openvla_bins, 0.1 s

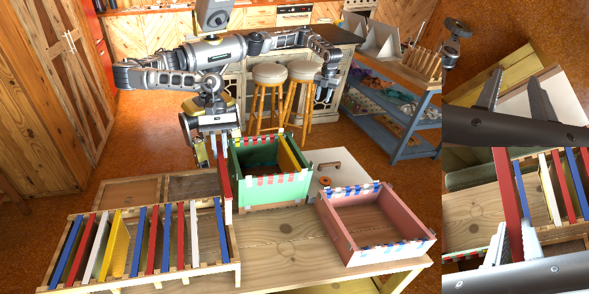R -2 22 738, 10 99 9, -99 11 -8, 18. L 502 -240 1213, 5 78 63, 78 36 -51, 36. Base. Camera 821, -4 -79 -62

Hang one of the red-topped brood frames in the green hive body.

140 116 136 128 128 128 0 128 128 128 128 128 128 83 128 128 128
